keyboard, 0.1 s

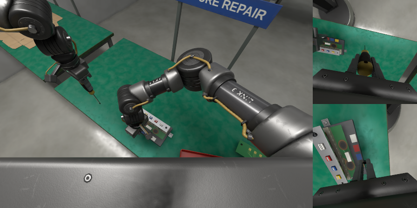R -87 665 220, 0 100 1, -58 0 -81, 10. L -300 453 354, 0 100 -1, -80 0 60, 32. Base. Head 0 60. Camera 1527, 0 87 50, 100 0 0

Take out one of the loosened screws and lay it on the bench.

R> f10 s5 x3 L> x32
